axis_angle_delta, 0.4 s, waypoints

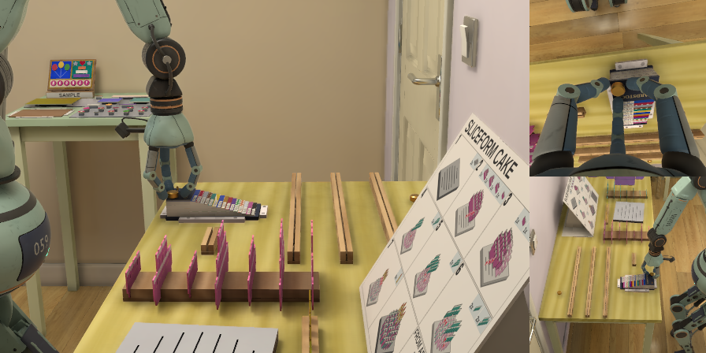R 294 74 58, 1 0 -100, 60 80 1, 29, tips 0 -22 147, 20 11 147, -19 12 147. Base. Camera 543 -1264 463, -5 96 -27, 100 5 -2

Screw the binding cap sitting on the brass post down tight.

position: 0.0 -0.1 -0.1; rotation: 0.00 0.06 -1.00 0.3; gripper: 0.4; thumb: 0.0 0.7 0.0; index: -0.6 -0.3 0.0; middle: 0.5 -0.4 0.0
base: 0.0 0.0 0.0
